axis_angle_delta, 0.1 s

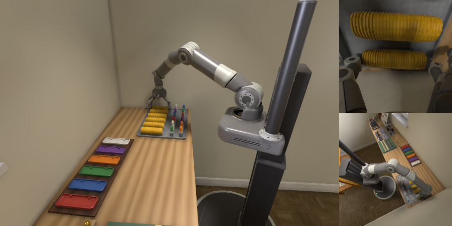R 717 -256 42, 5 -13 -99, 94 35 0, 133, tips 0 -81 177, 30 113 166, 0 75 179, -30 113 166. Base. Camera 16 959 660, 41 -81 -43, -89 -45 1

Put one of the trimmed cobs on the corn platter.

position: 0.0 0.0 1.0; rotation: -0.18 -0.97 0.17 0.1; gripper: 11.7; thumb: 0.0 0.7 0.2; index: 0.0 -0.8 0.5; middle: 0.0 -1.1 0.2; ring: 0.0 -0.8 0.5
base: 0.0 0.0 0.0
